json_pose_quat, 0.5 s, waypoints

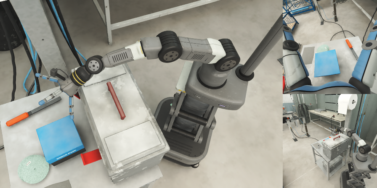R 452 -578 320, 65 -58 -49, -66 -12 -74, 126, tips 0 -103 101, 104 0 100, 0 104 100, -104 0 100. Camera 730 -141 1114, -48 -13 -87, -36 93 5
{"arm": {"position": [0.452, -0.578, 0.320], "rotation": [0.071, -0.556, 0.661, -0.499], "gripper": 0.126, "thumb": [0.000, -0.103, 0.101], "index": [0.104, 0.000, 0.100], "middle": [0.000, 0.104, 0.100], "ring": [-0.104, 0.000, 0.100]}}

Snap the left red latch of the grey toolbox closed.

{"arm": {"position": [0.433, -0.559, 0.329], "rotation": [0.085, -0.555, 0.652, -0.509], "thumb": [0.000, -0.105, 0.099], "index": [0.105, 0.000, 0.099], "middle": [0.000, 0.106, 0.098], "ring": [-0.105, 0.000, 0.099]}}
